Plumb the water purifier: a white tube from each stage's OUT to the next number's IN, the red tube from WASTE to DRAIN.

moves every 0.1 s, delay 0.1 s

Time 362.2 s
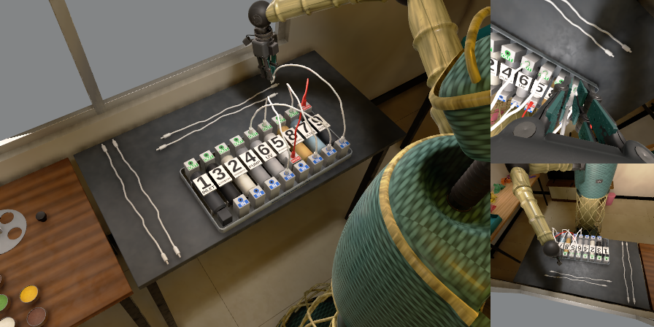C555 R526767536517597484568501574012e613656501

R532499510500505500500 B500500520
R531499510500504500500 B500500519
R530500510500504499500 B500500518
R527500509500504499500 B500500517
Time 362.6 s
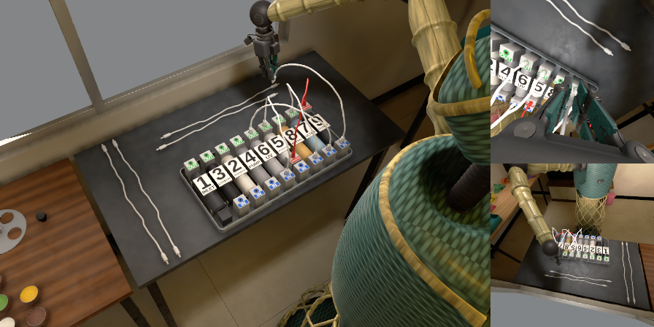C555 R527767536517597484568500573012e614655503

R525499508500503500500 B500500516
R525499508500503500500 B500500514
R524499507500503500500 B500500512
R521499506500503500500 B500500511
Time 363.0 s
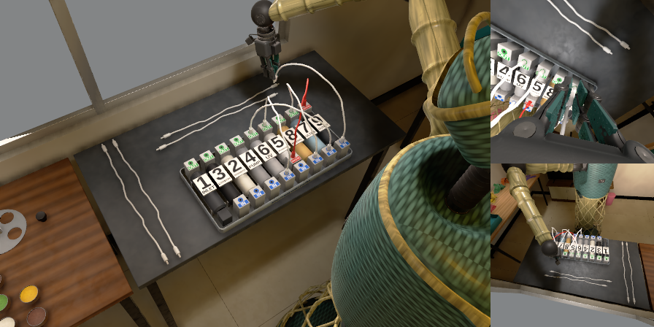C555 R529767537517597483569500573012e616655504

R518499506500503500500 B500500509
R515499505500502499500 B500500507
R514499504500502499500 B500500506
R511499502 B500500504
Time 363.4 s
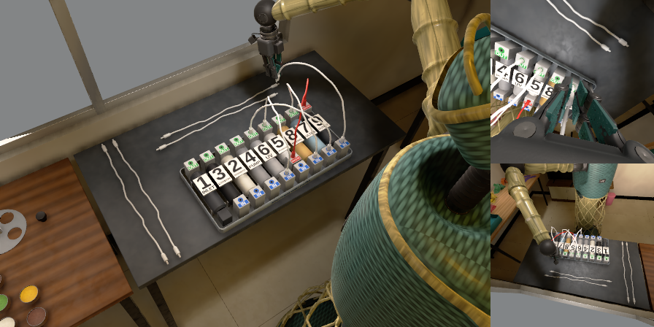C555 R531767538517597483569500572012e618655505

R508499501500501500500
R507499501
R505499501500501500500
R504500501
